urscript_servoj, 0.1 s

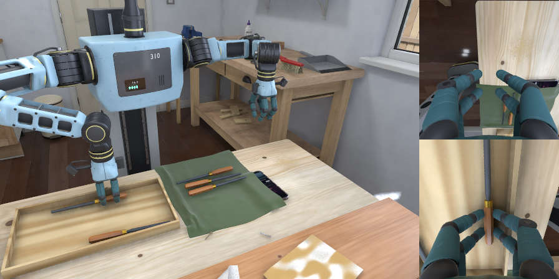R joints 101 68 -124 136 -105 71 82, 321 -225 21, 0 0 -100, -98 21 0, 11, tips 19 -14 130, 19 13 130, -19 14 131, -19 -14 131. L joints 118 94 -110 132 -86 97 29, 336 343 152, 0 0 -100, 99 -17 0, 22, tips 19 19 131, 19 -19 131, -19 -19 131, -19 19 131. Torso joints 601. Base. Camera 1027 -365 561, -73 50 -47, 56 83 1
servoj([1.7690, 1.1895, -2.1664, 2.3821, -1.8268, 1.2399, 1.4280]) # right
rq_move(230) # right
set_thumb([0.019, -0.014, 0.130]) # right
set_index([0.019, 0.013, 0.130]) # right
set_middle([-0.019, 0.014, 0.131]) # right
set_ring([-0.019, -0.014, 0.131]) # right
servoj([2.0583, 1.6356, -1.9236, 2.3099, -1.5034, 1.6885, 0.5112]) # left
rq_move(204) # left
set_thumb([0.019, 0.019, 0.131]) # left
set_index([0.019, -0.019, 0.131]) # left
set_middle([-0.019, -0.019, 0.131]) # left
set_ring([-0.019, 0.019, 0.131]) # left
set_torso([0.601])
set_base([0.000, 0.000, 0.0000])

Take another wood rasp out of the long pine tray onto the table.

servoj([1.7920, 1.2008, -2.1497, 2.3974, -1.7967, 1.2655, 1.4225]) # right
rq_move(255) # right
set_thumb([0.019, -0.007, 0.127]) # right
set_index([0.019, 0.001, 0.125]) # right
set_middle([-0.019, 0.001, 0.125]) # right
set_ring([-0.019, -0.001, 0.125]) # right
servoj([2.0584, 1.6365, -1.9236, 2.3106, -1.5036, 1.6887, 0.5111]) # left
rq_move(203) # left
set_index([0.019, -0.020, 0.131]) # left
set_base([0.000, 0.000, -0.0001])
